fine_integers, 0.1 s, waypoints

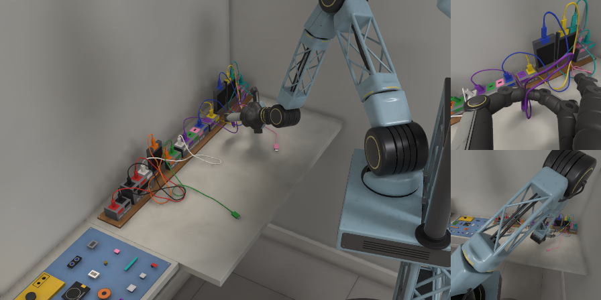R 642 -458 935, 79 -44 -43, -58 -77 -27, 0, tips 0 -12 159, 30 101 173, 0 7 161, -30 101 173. Base. Camera 122 1434 2290, 22 -76 -61, -96 -27 -2
64247,-45833,93496,23595,-10177,16097,0,0,-1183,15850,3034,10099,17301,0,695,16115,-3034,10142,17305,0,0,0

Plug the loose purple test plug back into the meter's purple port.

65165,-45542,93811,21538,-7738,18463,0,0,716,14551,3034,9999,17403,0,-2206,13816,-3034,10073,17357,1,-1,2
